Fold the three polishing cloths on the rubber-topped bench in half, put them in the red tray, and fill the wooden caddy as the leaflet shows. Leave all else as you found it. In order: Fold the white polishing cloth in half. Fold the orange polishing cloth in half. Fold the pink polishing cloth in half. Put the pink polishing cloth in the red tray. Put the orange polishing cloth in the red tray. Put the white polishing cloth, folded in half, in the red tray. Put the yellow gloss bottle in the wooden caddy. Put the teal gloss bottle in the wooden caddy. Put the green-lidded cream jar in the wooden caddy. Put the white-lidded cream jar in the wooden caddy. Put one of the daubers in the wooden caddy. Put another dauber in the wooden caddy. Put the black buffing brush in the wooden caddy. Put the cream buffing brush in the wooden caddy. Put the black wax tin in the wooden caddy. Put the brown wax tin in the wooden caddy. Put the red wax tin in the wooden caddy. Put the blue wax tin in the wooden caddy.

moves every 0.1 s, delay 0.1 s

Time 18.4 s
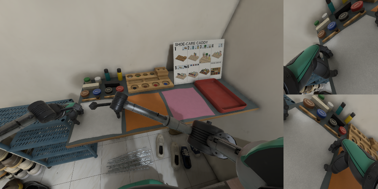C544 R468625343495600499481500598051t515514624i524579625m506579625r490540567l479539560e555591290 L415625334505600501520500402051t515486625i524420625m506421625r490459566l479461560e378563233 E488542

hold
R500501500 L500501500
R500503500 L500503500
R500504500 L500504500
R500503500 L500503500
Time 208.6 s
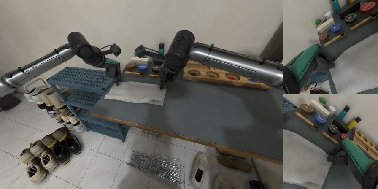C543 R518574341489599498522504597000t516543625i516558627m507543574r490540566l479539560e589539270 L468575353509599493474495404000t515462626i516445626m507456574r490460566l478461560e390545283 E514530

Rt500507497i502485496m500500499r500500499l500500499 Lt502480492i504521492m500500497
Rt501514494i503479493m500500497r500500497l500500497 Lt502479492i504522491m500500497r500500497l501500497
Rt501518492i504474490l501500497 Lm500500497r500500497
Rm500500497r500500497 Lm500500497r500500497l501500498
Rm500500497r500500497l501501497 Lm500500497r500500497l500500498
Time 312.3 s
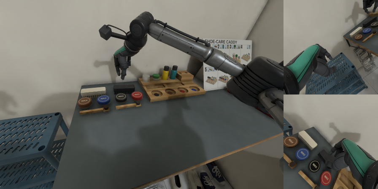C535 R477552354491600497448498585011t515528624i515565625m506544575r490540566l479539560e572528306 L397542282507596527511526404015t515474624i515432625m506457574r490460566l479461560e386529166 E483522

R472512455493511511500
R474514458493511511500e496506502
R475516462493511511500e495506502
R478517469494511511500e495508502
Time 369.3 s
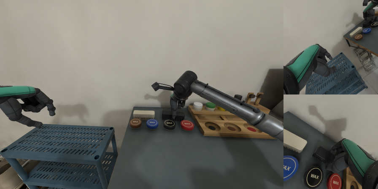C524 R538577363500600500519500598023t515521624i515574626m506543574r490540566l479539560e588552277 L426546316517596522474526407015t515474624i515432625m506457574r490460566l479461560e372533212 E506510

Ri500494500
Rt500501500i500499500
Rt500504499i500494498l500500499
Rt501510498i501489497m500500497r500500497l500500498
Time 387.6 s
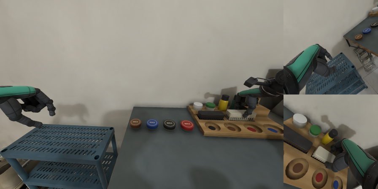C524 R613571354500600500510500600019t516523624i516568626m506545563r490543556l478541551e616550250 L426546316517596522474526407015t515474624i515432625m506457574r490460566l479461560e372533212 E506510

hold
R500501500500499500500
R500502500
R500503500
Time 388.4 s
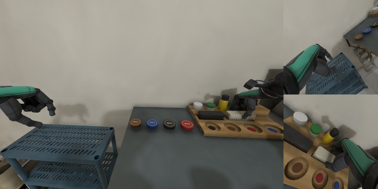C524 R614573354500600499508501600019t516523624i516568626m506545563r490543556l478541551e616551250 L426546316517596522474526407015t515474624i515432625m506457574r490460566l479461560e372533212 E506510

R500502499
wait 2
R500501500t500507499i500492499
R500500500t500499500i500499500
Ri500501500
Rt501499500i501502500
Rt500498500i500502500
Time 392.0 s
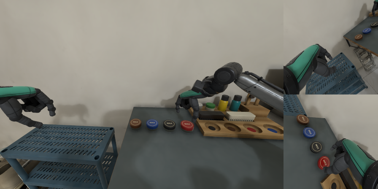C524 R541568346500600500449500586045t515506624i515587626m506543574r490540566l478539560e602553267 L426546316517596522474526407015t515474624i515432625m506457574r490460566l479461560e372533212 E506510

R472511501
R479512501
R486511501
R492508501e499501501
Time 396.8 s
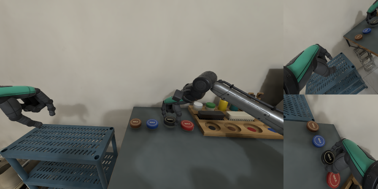C524 R530572347500600500444500583032t515514624i515579625m506545563r490542556l478541551e598554270 L426546316517596522474526407015t515474624i515432625m506457574r490460566l479461560e372533212 E506510

R531489497
R542492496
R546496494
R551499492e525498474
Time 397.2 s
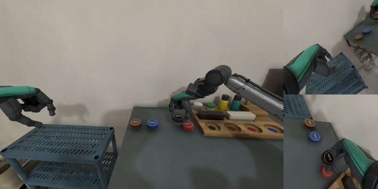C524 R540569346500600500444500583033t515514624i515579625m506545563r490542556l478542551e603554266 L426546316517596522474526407015t515474624i515432625m506457574r490460566l479461560e372533212 E506510

R554500491e525497472
R552500491e522497473
R546500492
R535501495
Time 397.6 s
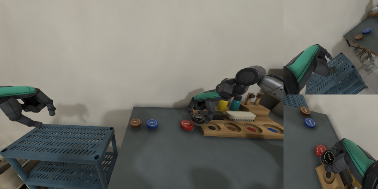C524 R563569343500600500444500583033t515514624i515579625m506545563r490542556l478542551e614553253 L426546316517596522474526407015t515474624i515432625m506457574r490460566l479461560e372533212 E506510

R525503497
R517505498
R513506499
R508507499
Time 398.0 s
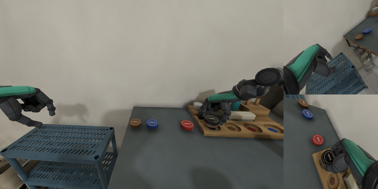C524 R573570341500600500444500583033t515514624i515579625m506545563r490542556l478542551e616553249 L426546316517596522474526407015t515474624i515432625m506457574r490460566l479461560e372533212 E506510

R503506500
hold
hold
R500499500
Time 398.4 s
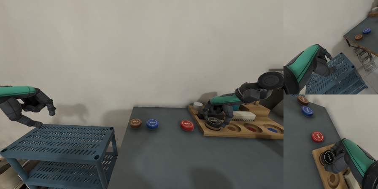C524 R575572341500600500444500583033t515514624i515579625m506545563r490542556l478542551e616554249 L426546316517596522474526407015t515474624i515432625m506457574r490460566l479461560e372533212 E506510

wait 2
R500500500
R500501500
R501502500
R501502500
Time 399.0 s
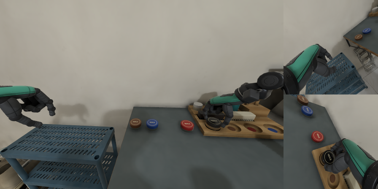C524 R575573341500600500443500582033t515514624i515579625m506545563r490542556l478542551e616554249 L426546316517596522474526407015t515474624i515432625m506457574r490460566l479461560e372533212 E506510

hold
R500500500
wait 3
R499500499
R499501499
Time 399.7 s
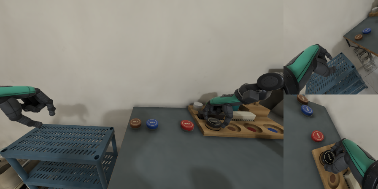C524 R575573342500600500444500583033t515514624i515579625m506545563r490542556l478542551e616554249 L426546316517596522474526407015t515474624i515432625m506457574r490460566l479461560e372533212 E506510

R500502500
R500503500
R500504500
R500504499
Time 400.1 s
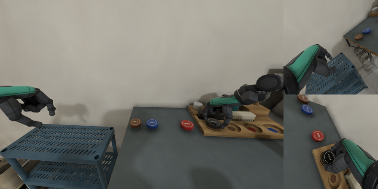C524 R575575342500600500444500583033t515514624i515579625m506545563r490542556l478542551e616554249 L426546316517596522474526407015t515474624i515432625m506457574r490460566l479461560e372533212 E506510

R500503500
R500503500
R500502500
hold
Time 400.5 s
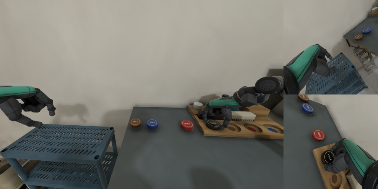C524 R575576342500600500444500583033t515515624i515579625m506545563r490542556l478542551e616555248 L426546316517596522474526407015t515474624i515432625m506457574r490460566l479461560e372533212 E506510

Rt500515498i502485498r500501500
R500501500
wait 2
Rt500508499i501492499
R500500500t501500500i499500500
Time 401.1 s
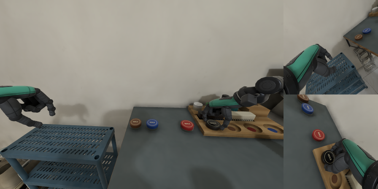C524 R575576342500600500444500583036t514512624i515581625m506545563r490543556l478542551e616555248 L426546316517596522474526407015t515474624i515432625m506457574r490460566l479461560e372533212 E506510

Rt500499500i500501500
Rt500498500i500501500
Rt500498500i501502500
Rt500497500i500503500
Rt500494500i500506500m500499504r500498503l500499503
Rm500500506r500499503
Rt501497500i500503500m500500506r500498506l501498506
Rm500500506r500499503l501499503
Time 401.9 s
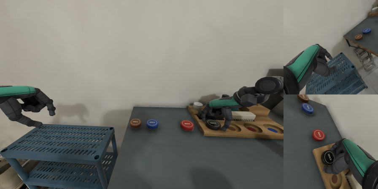C524 R575576342500600500444500583044t514507624i515587625m506545567r490542559l478541553e616555248 L426546316517596522474526407015t515474624i515432625m506457574r490460566l479461560e372533212 E506510

Rm500499505r500500502
R500497499m500499504r500500502l500500502
R500492499
R499486499r500500502
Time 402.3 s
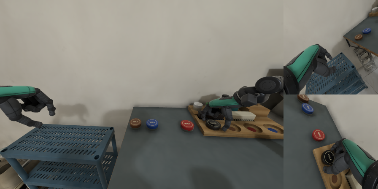C524 R575575341500600500444500583044t515507624i515587625m506544574r490541563l478539557e616555248 L426546316517596522474526407015t515474624i515432625m506457574r490460566l479461560e372533212 E506510

R497483500r500500502l500500502
R491485500r500500502
R480489501
R466492503r500499501l501500501
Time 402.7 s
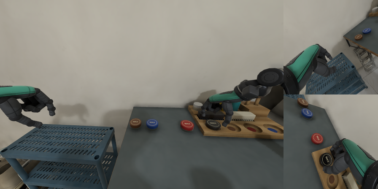C524 R571569342500600500444500583044t515507624i515587625m506544574r490541565l478539559e615553251 L426546316517596522474526407015t515474624i515432625m506457574r490460566l479461560e372533212 E506510

R452494504r500499501e486498520
R443496505e482498524
R442497505e479498525
R444499505
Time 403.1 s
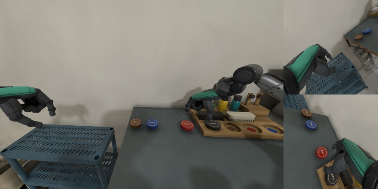C524 R550568344501600500444501583044t515507624i515587625m506544574r490540566l479539560e608553261 L426547316517596522474526407015t515474624i515432625m506457574r490460566l479461560e372533212 E506510

R446499505
R447500505
R446500506
R446501507
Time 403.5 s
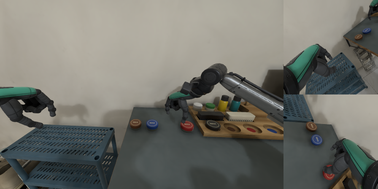C524 R529568346501600499444501583044t515507624i515587625m506544574r490540566l479539560e597553271 L426547316517596522474526407015t515474624i515432625m506457574r490460566l479461560e372533212 E506510

R446501507e468495522
R449501507501500501500e468494519
R452501506
R457501505
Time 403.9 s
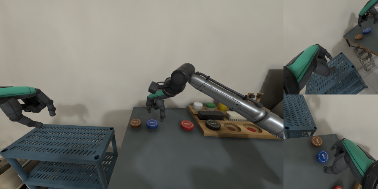C524 R508568349500600499444500583044t515507624i515587625m506544574r490540566l479539560e583551279 L426547316517596522474526407015t515474624i515432625m506457574r490460566l479461560e372533212 E506510

R462503504
R468505503
R474509502
R480512502
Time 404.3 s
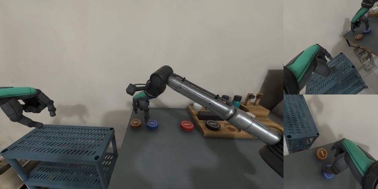C524 R494571350500600500444500583044t515507624i515587625m506544574r490540566l479539560e573551283 L426547316517596522474526407015t515474624i515432625m506457574r490460566l479461560e372533212 E506510

R487512501
R492508500
hold
hold
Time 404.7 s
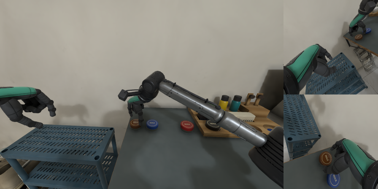C524 R490574351500600500444500583044t515507624i515587625m506544574r490540566l479539560e570552284 L426547316517596522474526407015t515474624i515432625m506457574r490460566l479461560e372533212 E506510

hold
R500501500
R500503500
R500505500
R501507500
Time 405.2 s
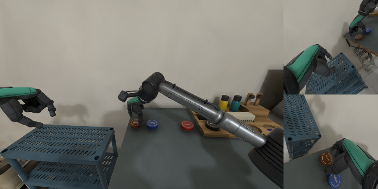C524 R490575351500600500444500583044t515507624i515587625m506544574r490540566l479539560e570553284 L426547316517596522474526407015t515474624i515432625m506457574r490460566l479461560e372533212 E506510

R501508500
R500508500
R500506500
R500504500
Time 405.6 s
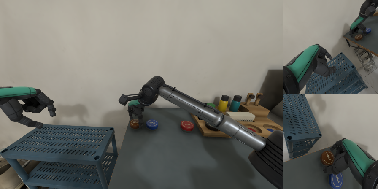C524 R491578351500600500444500583044t515507624i515587625m506544574r490540566l479539560e571554283 L426547316517596522474526407015t515474624i515432625m506457574r490460566l479461560e372533212 E506510

R500502500
R500501500
hold
hold
hold
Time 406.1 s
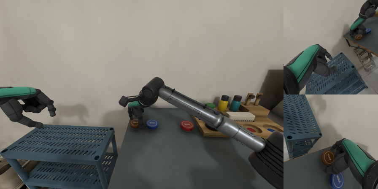C524 R491579351500600500444500583044t515507624i515587625m506544574r490540566l479539560e571555283 L426547316517596522474526407015t515474624i515432625m506457574r490460566l479461560e372533212 E506510

Rt500505500i500495500
hold
Rt500505500i500495500
Rt500504500i500495500
Rt500504500i500495500
Ri500495500
Rt500502500i500497500
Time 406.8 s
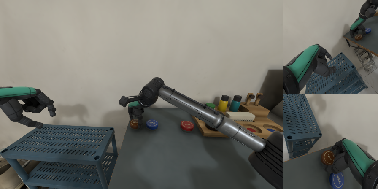C524 R491579351500600500444500583034t515512624i515579626m506544574r490540566l479539560e571555283 L426547316517596522474526407015t515474624i515432625m506457574r490460566l479461560e372533212 E506510

Rt500507499i500492499m500500499r500500498l500500498
Rt500513499i501487498m500500497r500500497
Rt501514499i502486498l501500497
Rt501516498i502485498m500500497r500500497
Rm500500497r500500497l501501498
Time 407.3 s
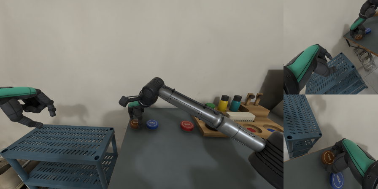C524 R491579351500600500444500583032t515514624i516578625m506544571r490540563l479539557e571555283 L426547316517596522474526407015t515474624i515432625m506457574r490460566l479461560e372533212 E506510

Rm500500497l500500498
Rm500500497r500500497l500500498
hold
Ri501484498m500500497r500501497l500501498
hold
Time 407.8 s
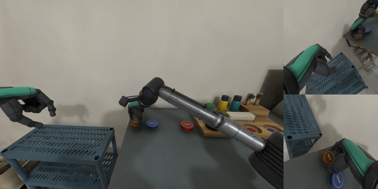C524 R491579351500600500444500583032t515514624i516578625m507544567r490540559l479540554e571555283 L426547316517596522474526407015t515474624i515432625m506457574r490460566l479461560e372533212 E506510

R500499500
R500496500m500501498r500501498l500501498
R501492500
R501488500
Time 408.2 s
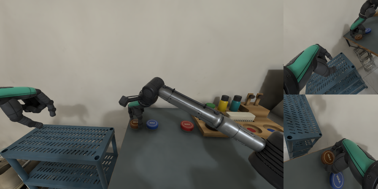C524 R491578351500600500444500583033t515514624i515578626m507544564r490541557l478541552e571554283 L426547316517596522474526407015t515474624i515432625m506457574r490460566l479461560e372533212 E506510

R501485500m500500499r499502499e501489502
R502483500
R506484499
R517483498
